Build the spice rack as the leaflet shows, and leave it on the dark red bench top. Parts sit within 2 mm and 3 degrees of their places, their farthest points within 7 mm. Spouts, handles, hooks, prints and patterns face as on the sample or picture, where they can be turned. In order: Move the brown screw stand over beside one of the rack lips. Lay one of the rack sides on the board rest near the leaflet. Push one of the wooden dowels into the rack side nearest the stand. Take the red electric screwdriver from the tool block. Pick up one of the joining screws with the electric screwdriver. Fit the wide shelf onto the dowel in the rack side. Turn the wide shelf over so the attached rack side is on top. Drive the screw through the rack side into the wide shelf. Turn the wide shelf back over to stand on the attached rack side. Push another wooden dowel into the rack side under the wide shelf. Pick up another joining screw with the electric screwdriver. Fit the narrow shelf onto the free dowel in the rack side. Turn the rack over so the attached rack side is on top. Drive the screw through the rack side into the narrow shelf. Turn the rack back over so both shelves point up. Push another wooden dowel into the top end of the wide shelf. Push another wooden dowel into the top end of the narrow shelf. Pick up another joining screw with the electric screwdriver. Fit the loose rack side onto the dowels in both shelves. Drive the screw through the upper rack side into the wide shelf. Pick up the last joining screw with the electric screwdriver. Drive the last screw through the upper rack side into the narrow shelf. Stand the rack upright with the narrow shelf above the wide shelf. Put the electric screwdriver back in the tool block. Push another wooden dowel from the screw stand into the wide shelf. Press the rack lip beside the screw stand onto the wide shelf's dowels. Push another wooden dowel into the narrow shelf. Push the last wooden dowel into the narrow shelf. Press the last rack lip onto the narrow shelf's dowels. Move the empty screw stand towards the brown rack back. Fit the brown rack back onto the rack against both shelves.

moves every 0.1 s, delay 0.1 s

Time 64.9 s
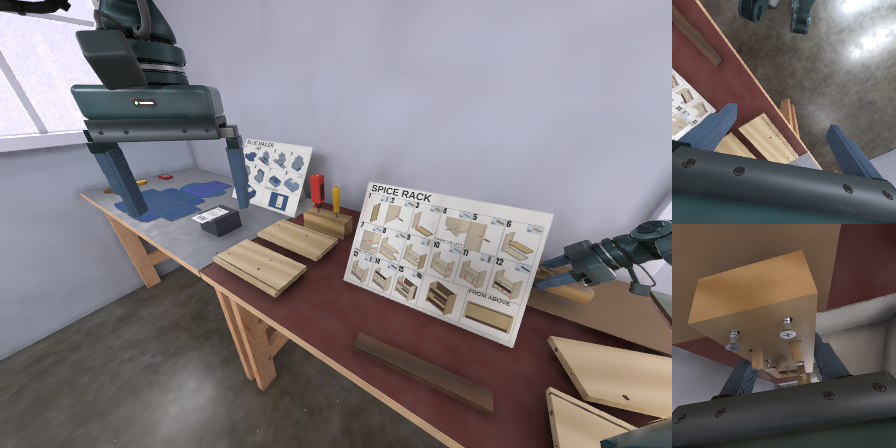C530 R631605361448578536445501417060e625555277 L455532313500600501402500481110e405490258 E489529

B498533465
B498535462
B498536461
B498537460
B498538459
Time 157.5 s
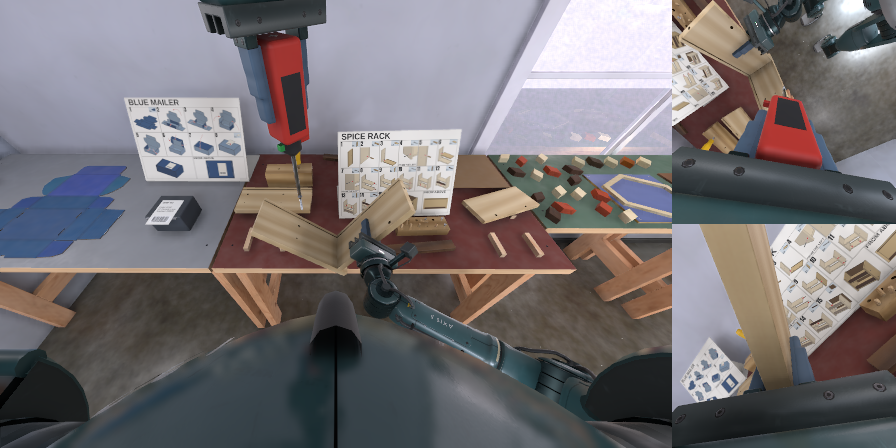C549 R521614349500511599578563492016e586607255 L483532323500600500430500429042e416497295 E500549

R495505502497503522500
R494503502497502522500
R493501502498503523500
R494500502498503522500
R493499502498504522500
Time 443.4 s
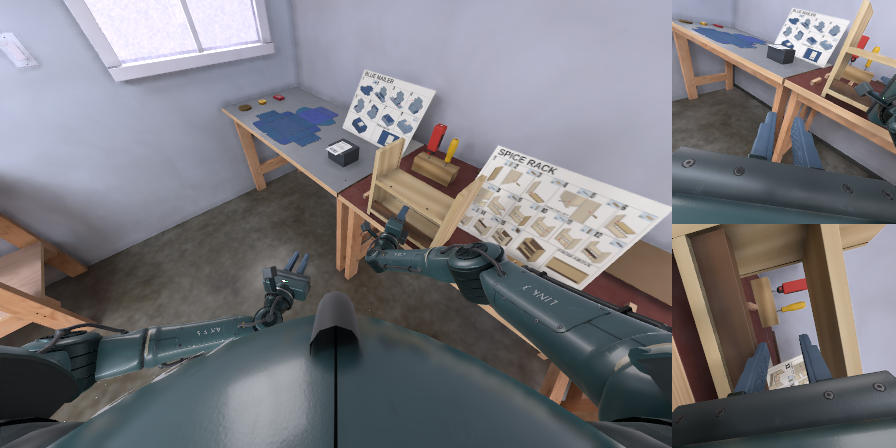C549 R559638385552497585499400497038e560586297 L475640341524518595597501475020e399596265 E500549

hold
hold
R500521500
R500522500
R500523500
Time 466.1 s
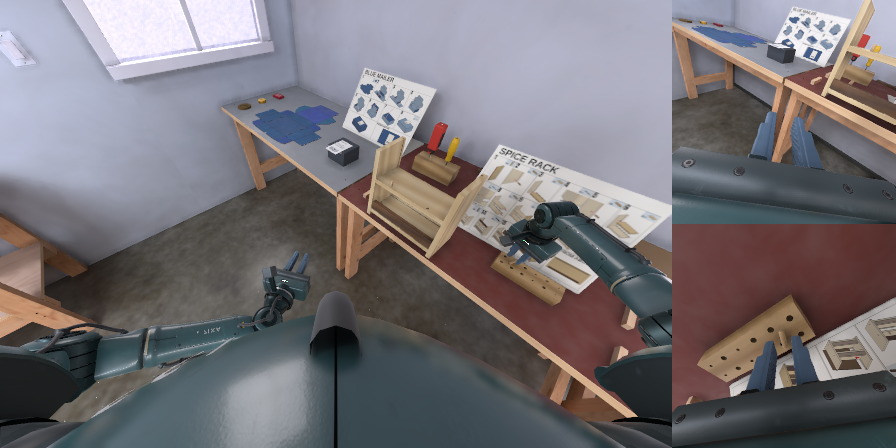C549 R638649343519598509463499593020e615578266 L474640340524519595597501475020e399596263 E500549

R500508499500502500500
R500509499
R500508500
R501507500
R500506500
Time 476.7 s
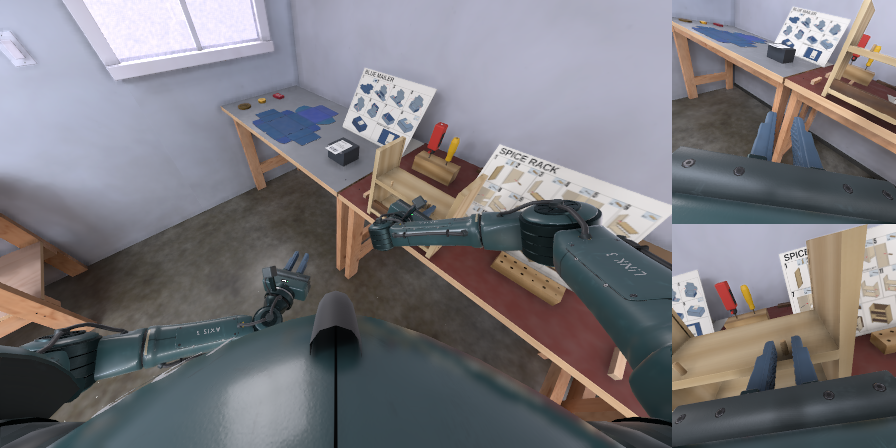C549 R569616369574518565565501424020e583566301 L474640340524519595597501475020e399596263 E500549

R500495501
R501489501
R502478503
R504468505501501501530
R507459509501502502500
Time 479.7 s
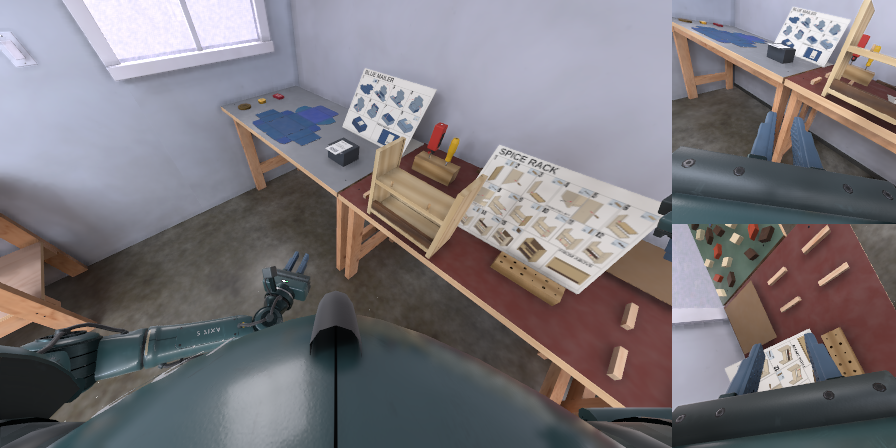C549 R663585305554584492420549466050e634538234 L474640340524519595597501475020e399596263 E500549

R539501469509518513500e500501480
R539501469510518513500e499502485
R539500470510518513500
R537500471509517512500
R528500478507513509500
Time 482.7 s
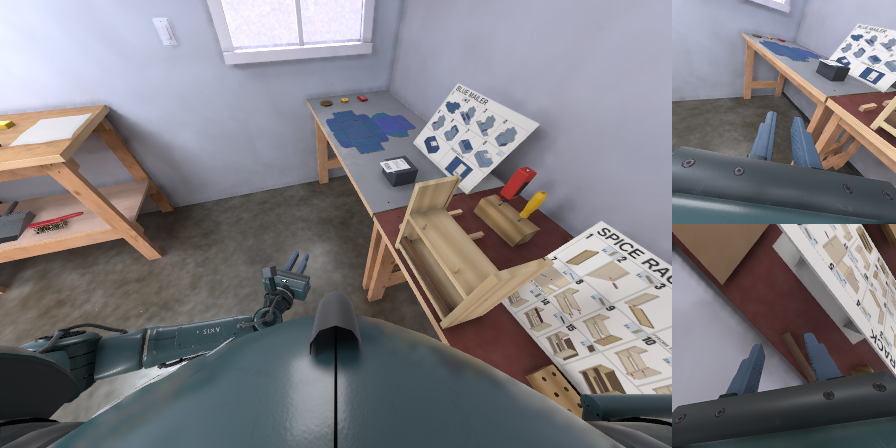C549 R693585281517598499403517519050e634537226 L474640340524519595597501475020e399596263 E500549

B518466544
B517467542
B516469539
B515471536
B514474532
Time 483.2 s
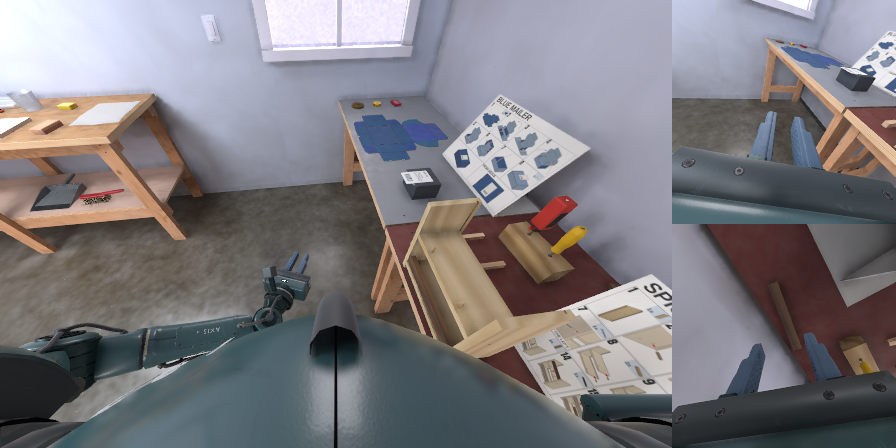C549 R693586281517598498403517518050e634537226 L474640340524519595597501475020e398596263 E500549

B512477529
B510481525
B508484521
B506487516
B504491511
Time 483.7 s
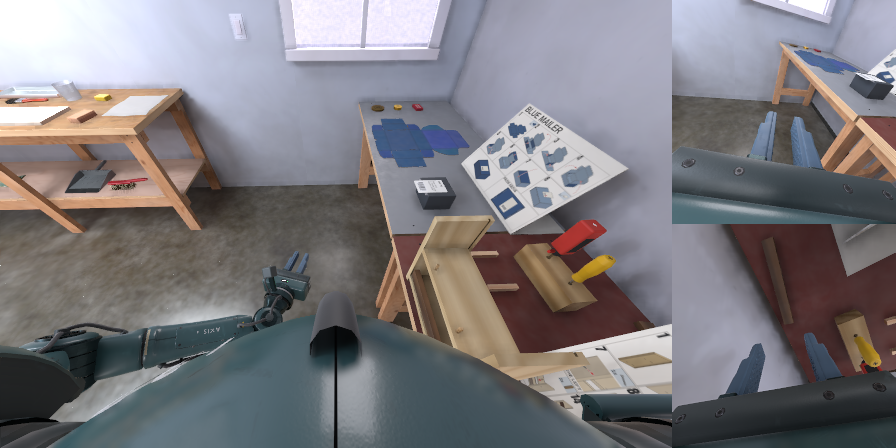C549 R693585281517598498403517518050e633537225 L474640340524519595597501475020e398596263 E500549

B502495506
hold
hold
hold
hold
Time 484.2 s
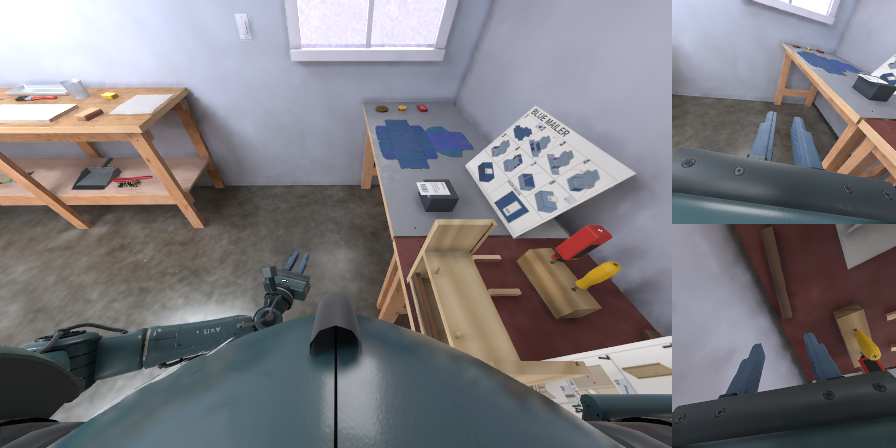C549 R693585281517598499403517519050e634537226 L474640340524519595597501475020e399596263 E500549

hold
R500504500e500504500 L500504500e500504500
R500511500e500511500 L500511500e500511500
R500519500e500518500 L500519500e500518500
R500524500e500521500 L500524500e501522500
R500527500e500522500 L500527500e502524499
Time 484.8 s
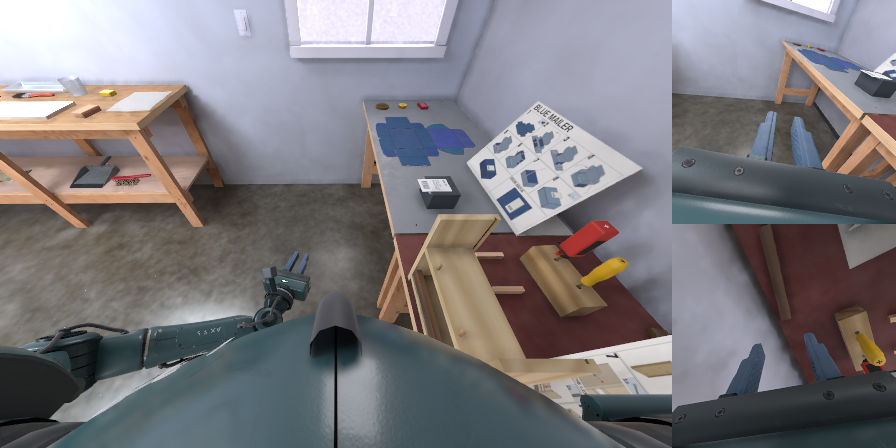C549 R693586281517598499403517518050e634536226 L474641340524519595597501475020e399595263 E500549

R500524500e500521500 L500524500e501523499
R500520500e500521500 L500520500e500521500
R500515500e500521500 L500515500e498519501
R500507500e500514501 L500508500e497511501
hold
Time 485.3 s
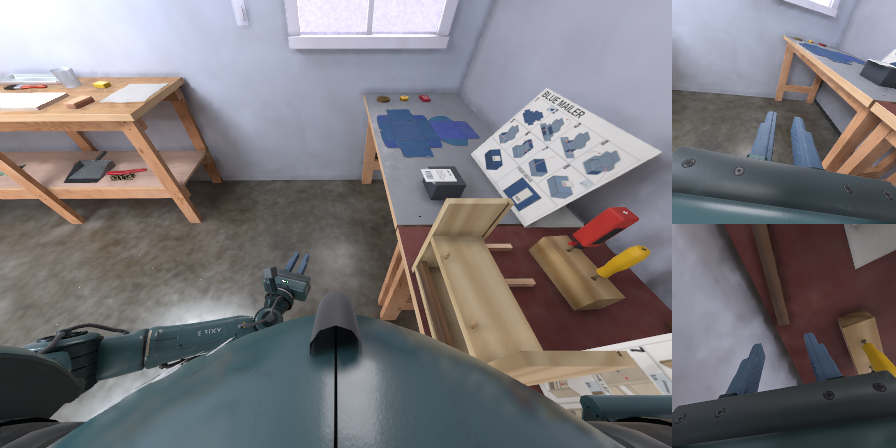C549 R693586281517598498403517518050e634536226 L474640340524519595597501475020e399595263 E500549

L500499500
hold
hold
R502508496
R504518492
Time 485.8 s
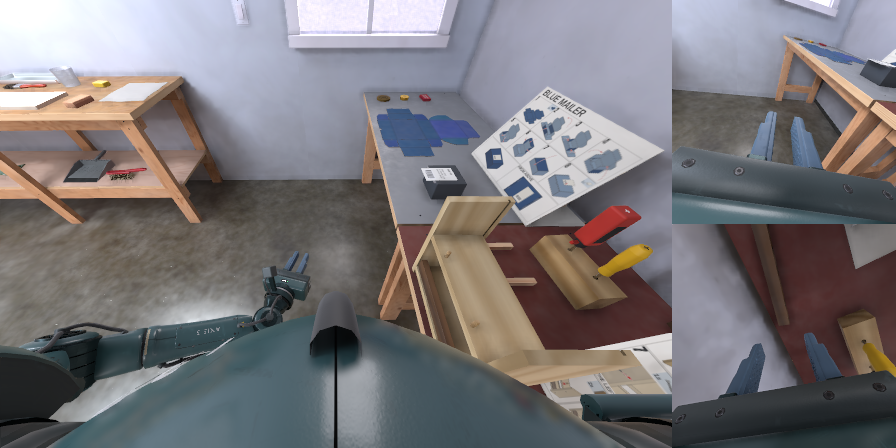C549 R693586281517598499403517518050e634537225 L474640340524519595597501475020e399596263 E500549

R506530487500500499500
R507539484
R508544482500500499500
R509546481500500499500
R510546480
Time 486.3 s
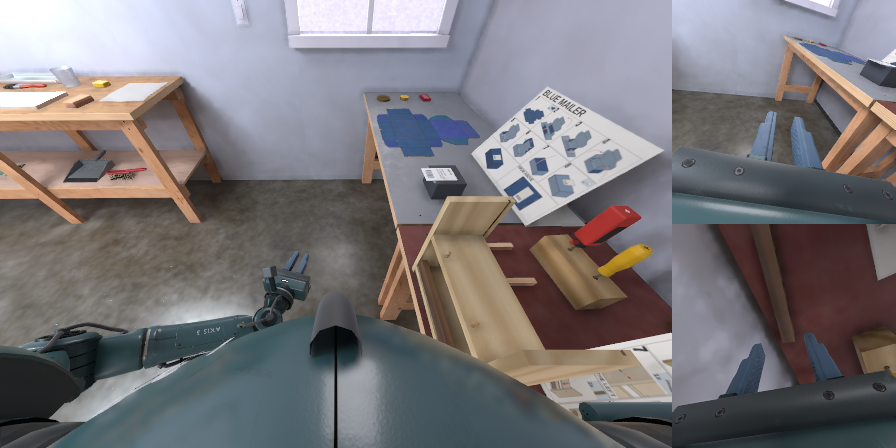C549 R697607272519598498404519518050e633537223 L474640340524519595597501475020e399596263 E500549

R509547480500500499500
R508546481
R508544482499500499500
R507537487
R506531491500500499500
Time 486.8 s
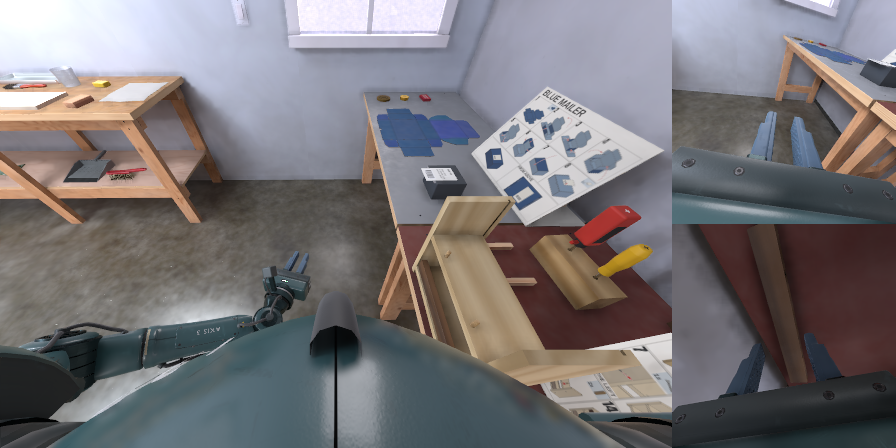C549 R702631263520598497404520518050e634540231 L474640340524519595597501475020e399596263 E500549

R504522495
R502514499
R500507500
hold
hold
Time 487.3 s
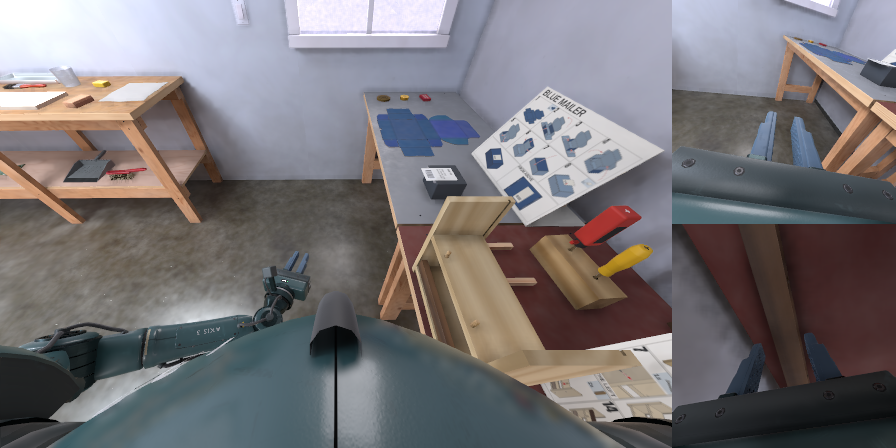C549 R703638262521598497404521518050e634543237 L474640340524519595597501475020e399596263 E500549

hold
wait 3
R499500500
hold
hold
hold
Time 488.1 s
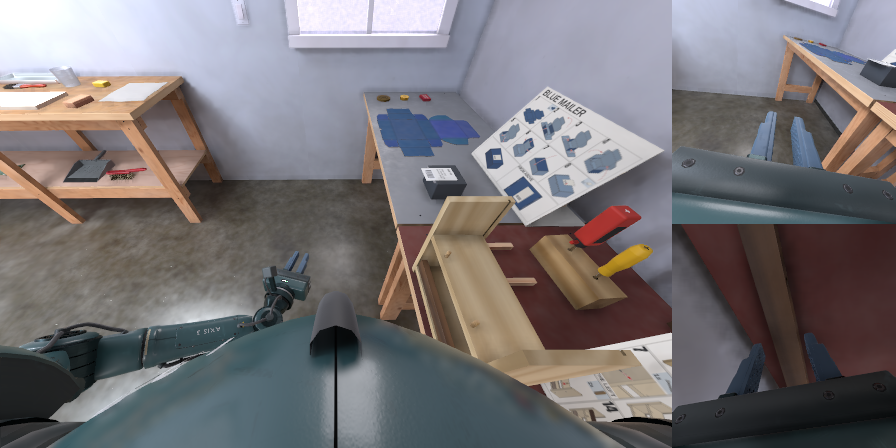C549 R703638262521598498404521519050e634543237 L474640340524519595597501475020e399596263 E500549

R500502500
R500505500
R500508500
R500511500500499500496
R500512500
R499511501500500501492e498512507
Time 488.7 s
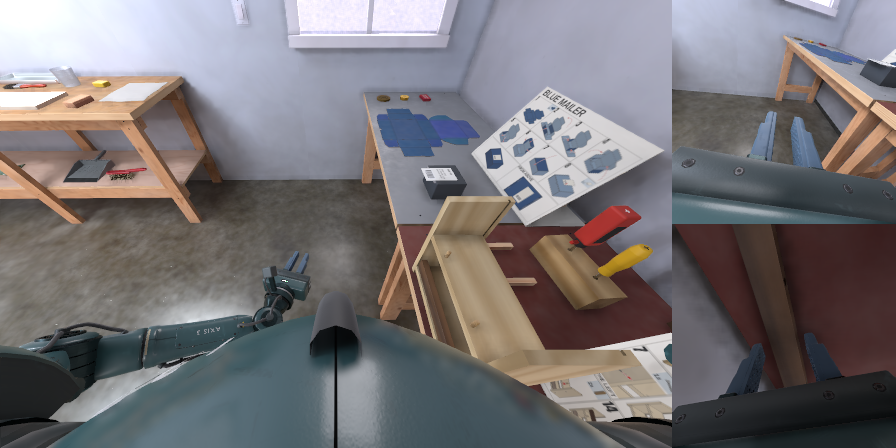C549 R703642261521598498404521518046e633546241 L474640340524519595597501475020e399596263 E500549

R495508501500500503500
R490507502501500506500
R485505504502500508500
R482504504502500509500
R480504504502500510500
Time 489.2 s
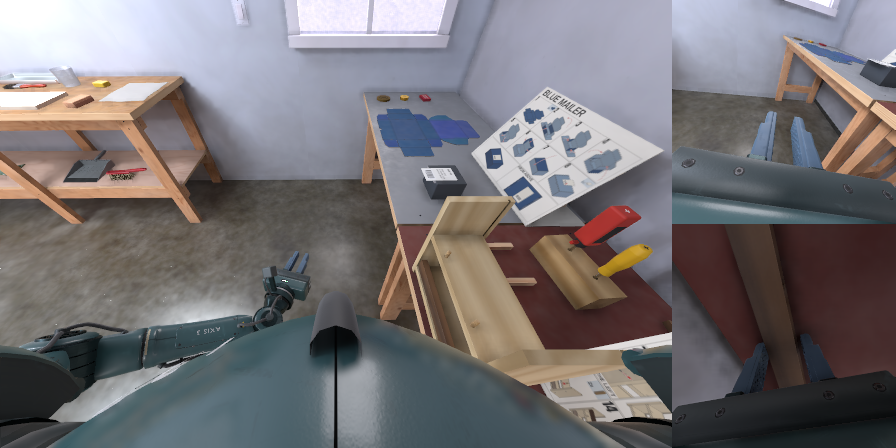C549 R700645262514599499403514518041e633549242 L474640340524519595597501475020e399596263 E500549

R482504504501500509500
R486503503501500507500
R489502503501500505500
hold
hold
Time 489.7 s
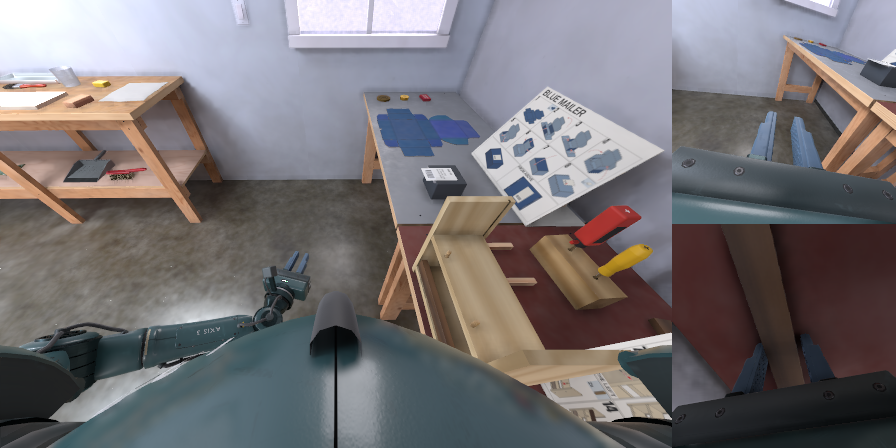C549 R692646263501600501402501518041e633549242 L474640340524519595597501475020e399596263 E500549

hold
R499501501500500501460
hold
R500501500
hold
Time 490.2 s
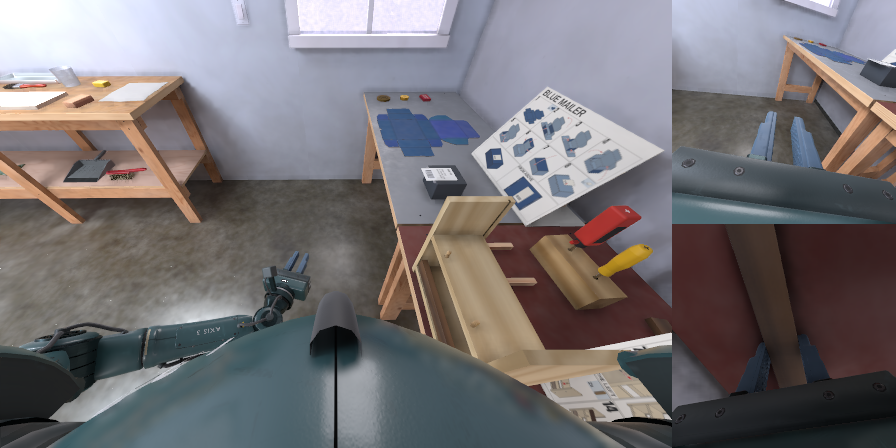C549 R692646264499600501402499518035e633549243 L474640340524519595597501475020e399596263 E500549

hold
hold
R500496500
R499491500
R499482501500500499500
R498474504
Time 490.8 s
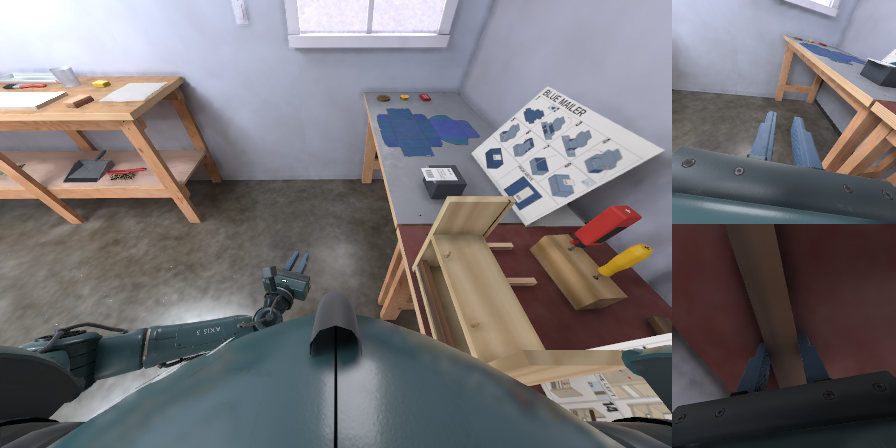C549 R691643264500600501402499518034e634545239 L474640340524519595597501475020e399596263 E500549

R494466511501499499500
R490460518501498498500
R488456523501498497500
R488455525501498496500
R487454525502498496500
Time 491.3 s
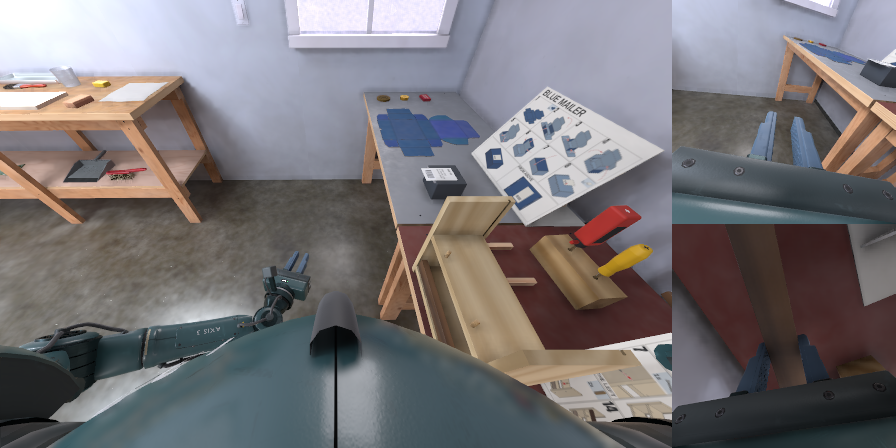C549 R687623272503600503401503516034e634536227 L474640340524519595597501475020e399596263 E500549

R487454526502498497500
R487455526501499497500
R486455526501499497500
R486456525501498497500
R486455526502498496500
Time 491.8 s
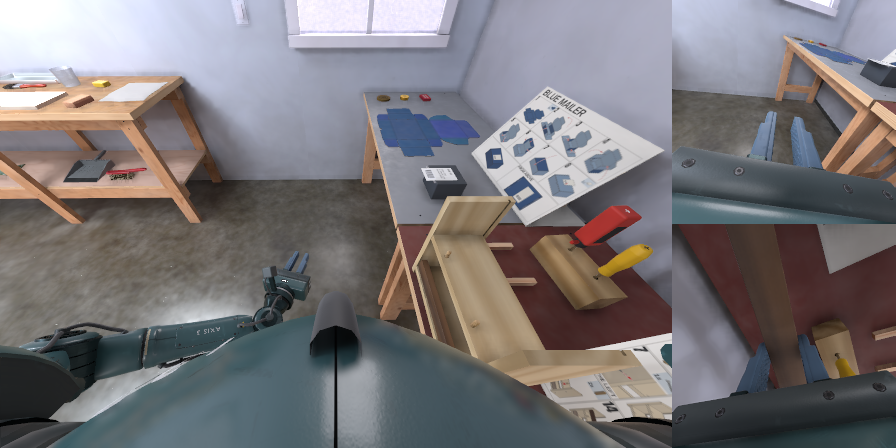C549 R679598286510599505401509513034e633532221 L474640340524519595597501475020e399596263 E500549

R485457527502498496500
R484459527501498496500
R478466528502497493500
R471475529503495490500
R465484529503494488500
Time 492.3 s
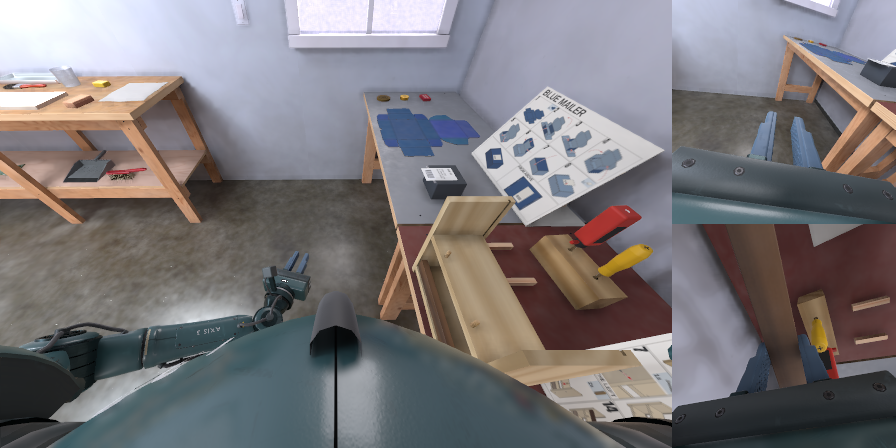C549 R669577300521597509402520509034e633532225 L474640340524519595597501475020e399596263 E500549

R461489531503494486500
R459492531503494485500
R458492531504494485500
R458491531504494485500
R458491531504494485500
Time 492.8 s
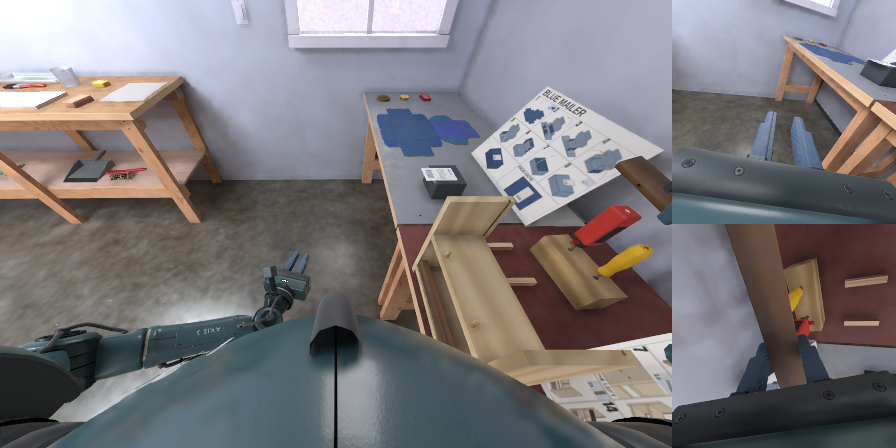C549 R646571319547586520412548500034e634536235 L474640340524519595597501475020e399596263 E500549

R458490532503494485500
R459490531503494485500
R459490531504494485500
R458490531504494485500
R458490531503494484500
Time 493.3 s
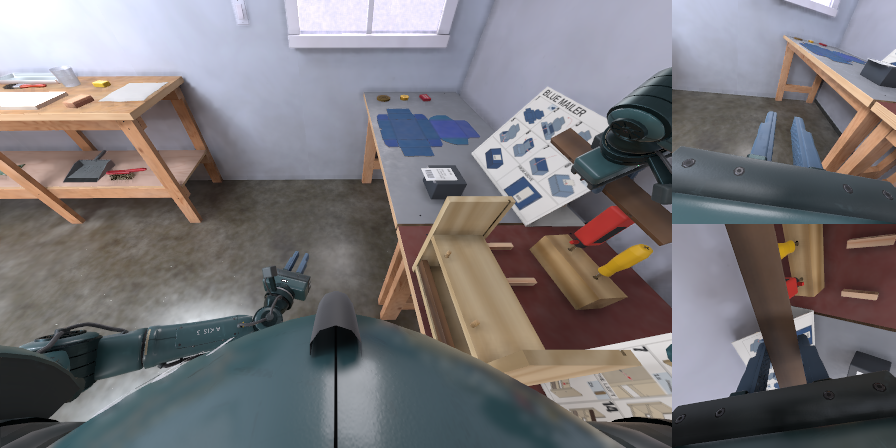C549 R625566334565570530427569496034e631544254 L474640340524519595597501475020e399596263 E500549

R458490531503494485500e478502548
R459490530503494486500e480484541
R462489528504495486500e479471538
R461490528504494486500e475466537 Le500500500
R459490529503494485500e468469538
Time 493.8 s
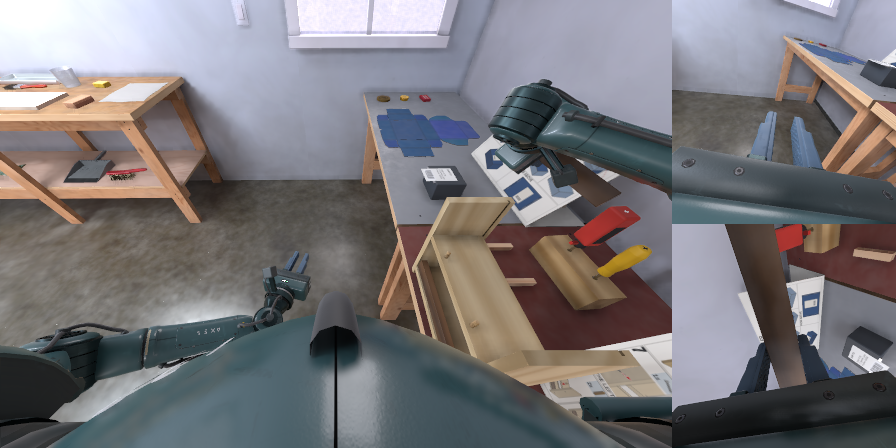C549 R601560351578546542452587495034e617537282 L474640340524519595597501475020e399596263 E500549

R457489530503494485500e461470538
R457489531503494485500e458476535
R457488531503494485500e457485531
R455489531504494485500e454492529 L500500500
R456490530504494485500e455496524
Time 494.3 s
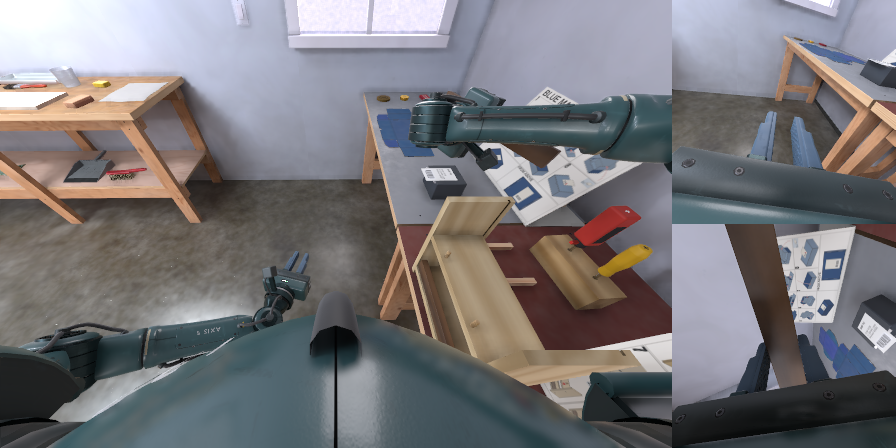C549 R580554366583522551476597496034e600527297 L474640340524519595597501475020e399596263 E500549

R456489530503493485500
R464491524502494488500
R474494517502496491500
R486497510501498495500
hold
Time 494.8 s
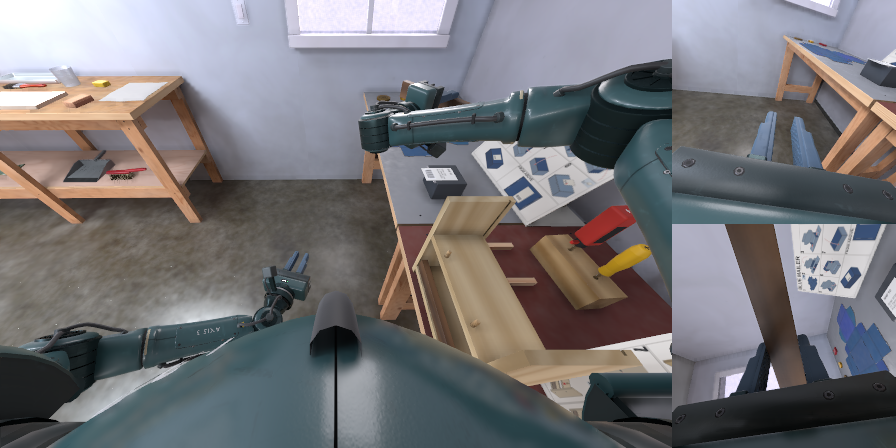C549 R561549379581501559499600500034e578526307 L474640340524519595597501475020e399596263 E500549

hold
hold
hold
hold
B498503496
B495507491
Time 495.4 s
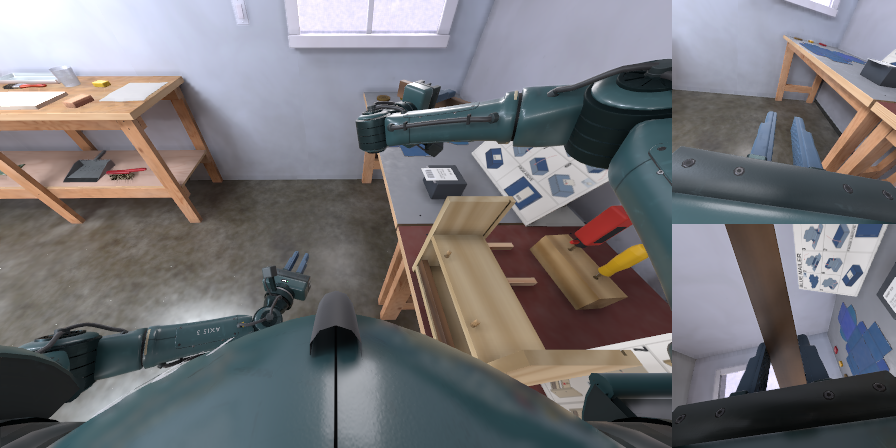C549 R561549380580501560499600500034e577527308 L474640340524519595597501475020e399596263 E500549

R499499499 B492512486
B489516481
B486520476
B483523471
B481527467
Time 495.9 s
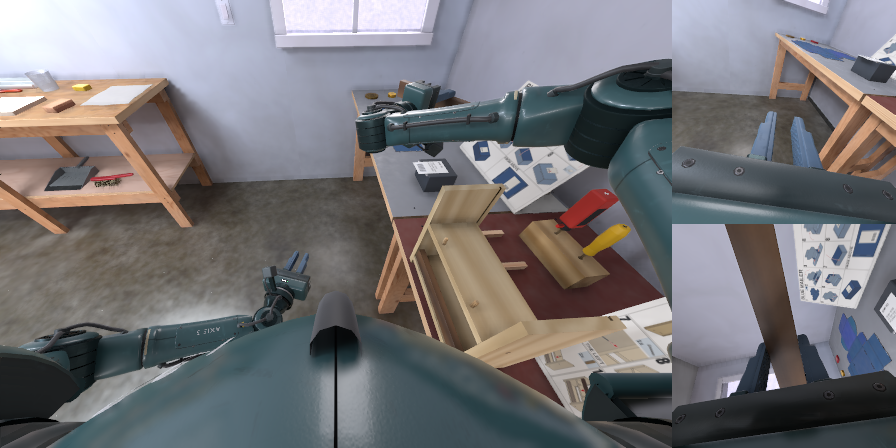C549 R561549379580501559499600500034e577527309 L474640340524519595597501475020e399596263 E500549

B479530463
B478533460
B476535457
B475537455
B474538453
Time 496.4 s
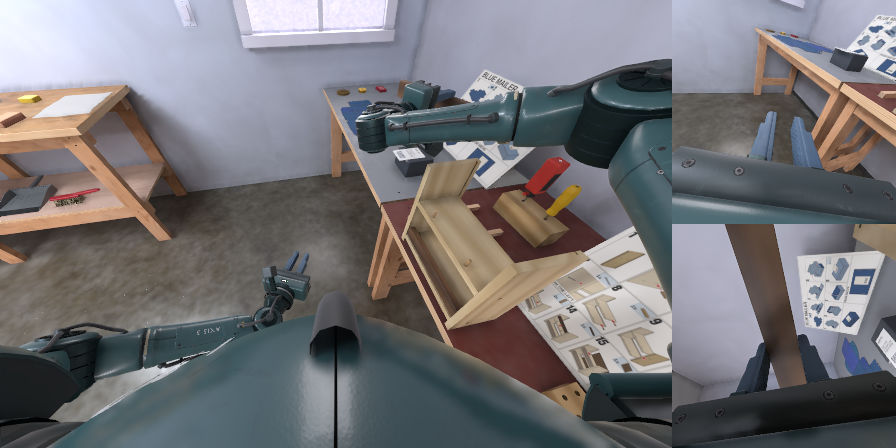C549 R561549380580501560499600500034e577527308 L474640340524519595597501475020e399596263 E500549

B474539452
B474539452
B474540452
B474539453
B475538454
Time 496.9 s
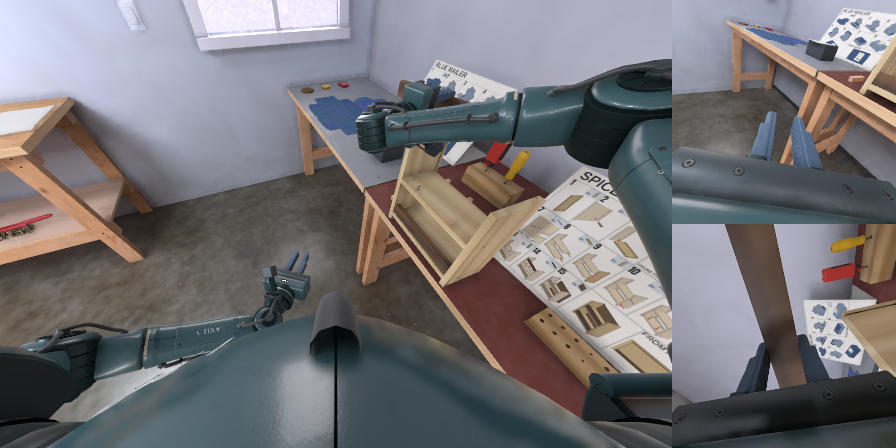C549 R561549380580501560499600500034e578527311 L474640340524519595597501475020e400596263 E500549

B476535457
B477533459
B479530463
B481528466
B484524471
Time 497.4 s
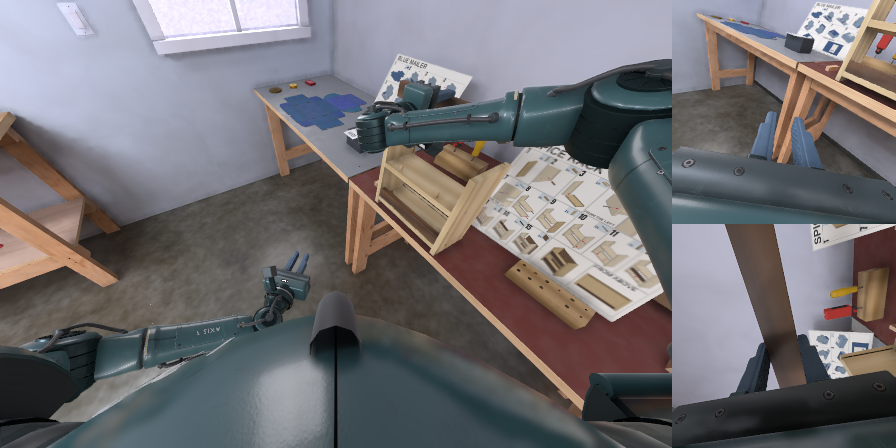C549 R561549380580501560499600500034e577527310 L474640340524519595597501475020e400596263 E500549

B486520475
B488516480
B491512484
B494508490
B498504496
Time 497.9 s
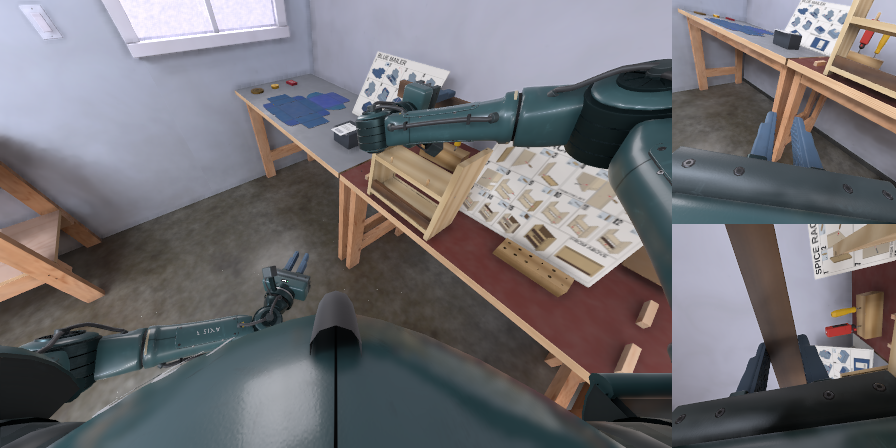C549 R561549380580501559499600500034e577527309 L474640340524519595597501475020e399596263 E500549

hold
hold
hold
hold
hold
R495507499
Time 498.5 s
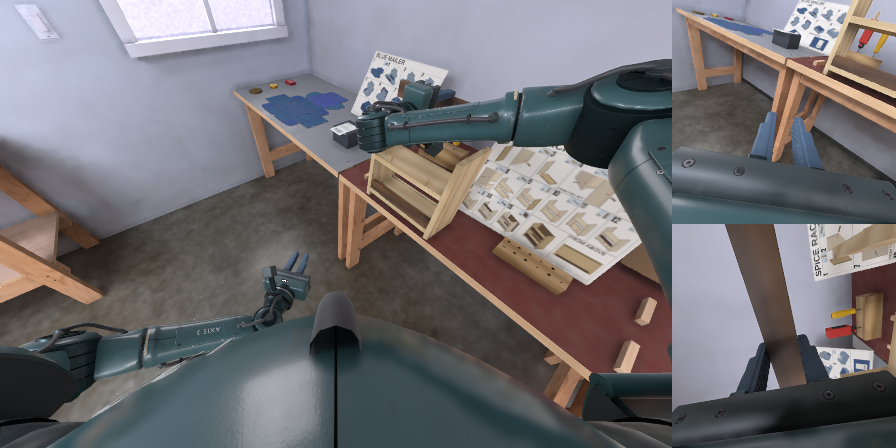C549 R561549380580501559499600500034e577527308 L474640340524519595597501475020e399596263 E500549

R488516497
R479528495
R473537494e472516507
R473542496e467520507
R476544499e469526505
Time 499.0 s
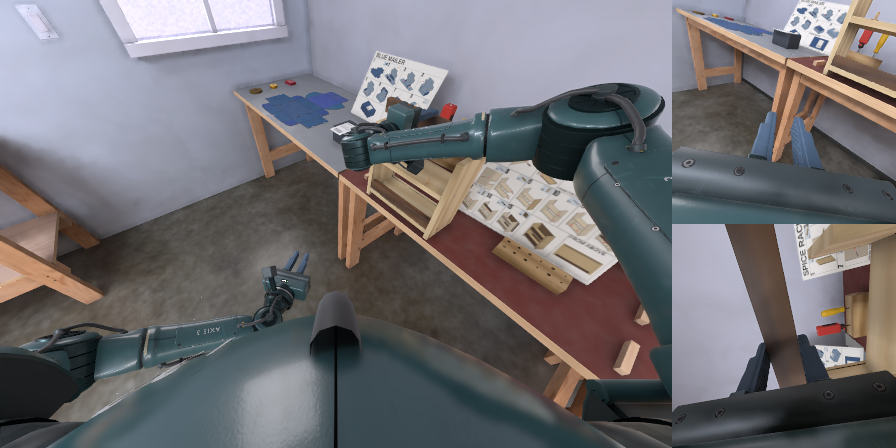C549 R553561378580501559499600500034e569533310 L474640340524519595597501475020e399596263 E500549

R483548505
R489547510500500500500
R495541512
R500533512
R506520511
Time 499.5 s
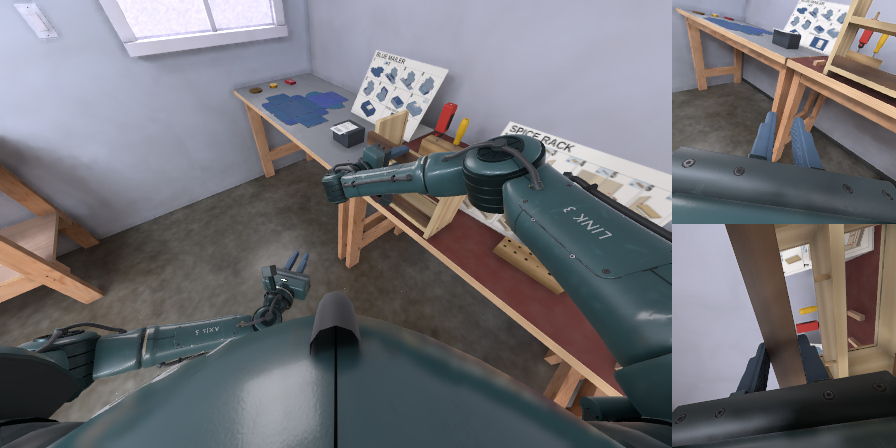C549 R545584381581501559499600500034e555549311 L474639340524519595597501475020e398595263 E500549

R509509509
R510503507
R508502506
hold
R501501501
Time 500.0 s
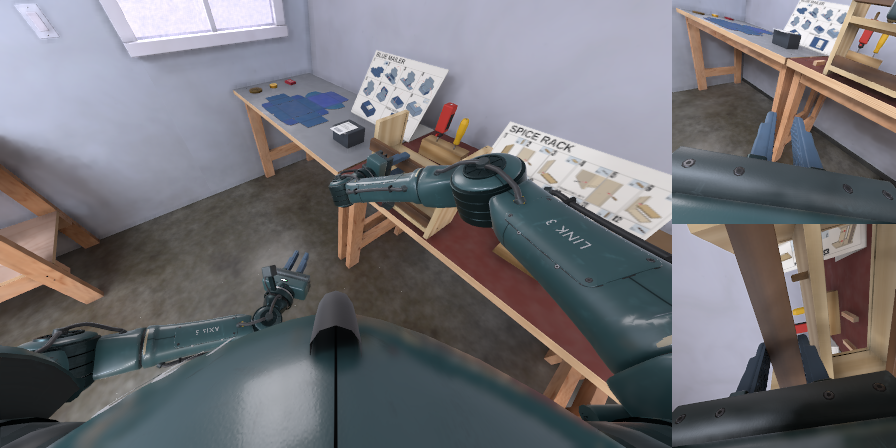C549 R549590386581501559499600500034e554553310 L474639340524519595597501475020e398596263 E500549

R500500500
hold
hold
hold
R500499500500499500500
R501499501501498499500
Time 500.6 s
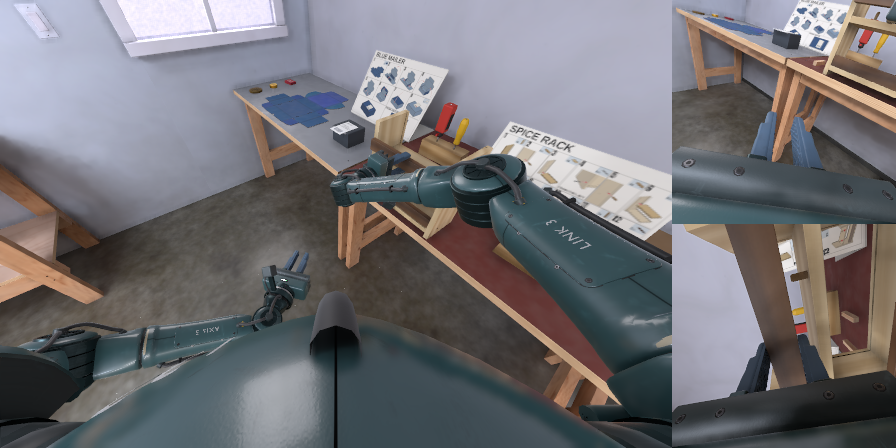C549 R549590386581501559499600500034e554553310 L474639340524519595597501475020e398596263 E500549

R502499502501497499500
R502499503501496499500
R502499503500496500500
R504499502500496500500
R504499502
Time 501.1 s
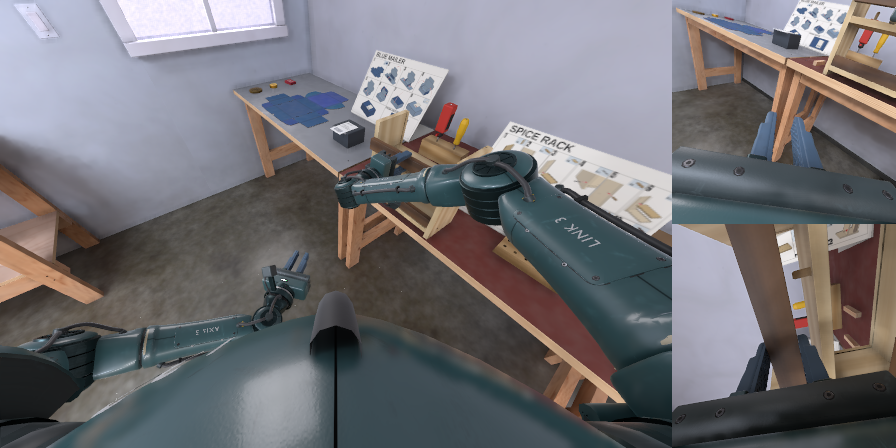C549 R550590387577500564500600501034e557552310 L474639340524519595597501475020e398596263 E500549

R505500501
R505500501
R504500502500501500500e498498500
R504499503
R503499503500501500500
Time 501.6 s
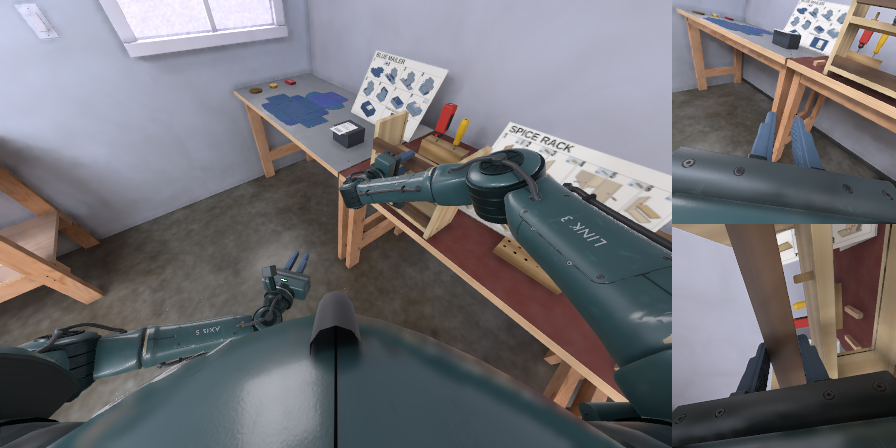C549 R553590388576499565500600501034e559552310 L474640340524519595597501475020e399596263 E500549

R505501503500502500500
R504501503500503500500
R504502503500504500500
R503503502500504500500
R502504502
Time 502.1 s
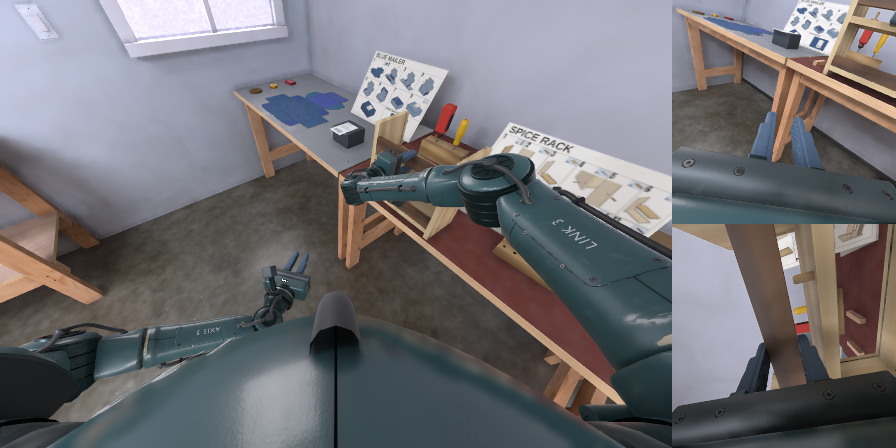C549 R555591390580499560500600501034e556554310 L474640340524519595597501475020e399596263 E500549

R501504501500501500500
R500505501
R500505500
R500505500
R499505500
